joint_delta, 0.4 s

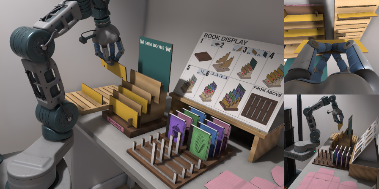R joints -48 24 -24 91 11 92 -39, 420 223 246, 33 15 -93, 55 77 32, 5, tips 0 -12 155, 12 0 156, 0 12 156, -13 0 156. Torso joints 378. Base. Camera 2 -690 492, 50 79 -36, 86 -51 8

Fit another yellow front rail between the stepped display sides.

R653451514501491483402495t500520487i467500475m500468476r531500477 B500500500
